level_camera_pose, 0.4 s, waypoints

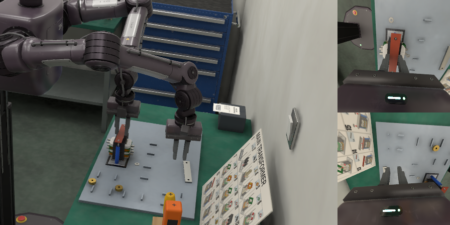R 134 828 1312, 0 100 0, -100 0 -3, 20. L -68 859 1484, 0 100 0, 99 0 -11, 23. Base. Camera 975, 5 46 89, 99 -12 0
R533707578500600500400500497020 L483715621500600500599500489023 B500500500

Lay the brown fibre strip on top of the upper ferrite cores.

L483716621500600500599500490015
